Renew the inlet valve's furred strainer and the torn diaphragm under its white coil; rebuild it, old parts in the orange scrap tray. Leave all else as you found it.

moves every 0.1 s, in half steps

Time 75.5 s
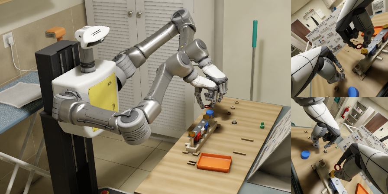C525 R551704657504600500600496500011t515530634i517568636m507547574r489545566e477687590 L564709682504600495427506568009t516468634i517432635m507453580r489457571e537650793

R444486398500502500500 L460520433498478496500t500499500i500501500m500500501r500499500e529490415
R443494399 L467530445499482498500t500498500e526500425
R443500399501502502500e413508431 L477536462499488498500t500494499i500504499m500500499r500500499
R443504399 L488540481t499500500i499500500m500500499r500501500
R443506398499502503500 L494538496i500498500m501500500
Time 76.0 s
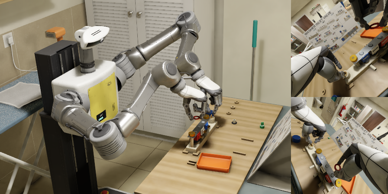C525 R537703631505600501600495499011t515530634i517568636m507547574r489545566e456689572 L558718671507600496420508560003t516463634i517436635m507453579r489457571e543650777

R443508400498502501500 L498528501m500500501r500500501
R444508398 L498518501
R444508398501502502500
R443508399 L498502501
R443506399498504501500
